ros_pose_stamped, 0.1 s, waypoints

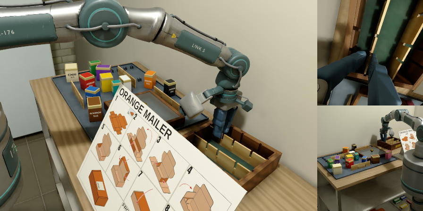R 783 -131 54, -1 -1 -100, -97 -25 1, 13. Base. Camera 295 -666 565, 38 77 -51, 91 -42 4
pose: {position: {x: 0.7835, y: -0.1311, z: 0.0541}, orientation: {x: 0.791, y: -0.612, z: 0.001, w: 0.006}}
gripper: {position: 0.0130}
base: {forward: 0.0000, left: 0.0000, turn_left: 0.000}

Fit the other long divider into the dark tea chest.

pose: {position: {x: 0.7817, y: -0.1262, z: 0.0922}, orientation: {x: 0.790, y: -0.613, z: -0.001, w: 0.010}}
base: {forward: -0.0005, left: -0.0010, turn_left: 0.000}
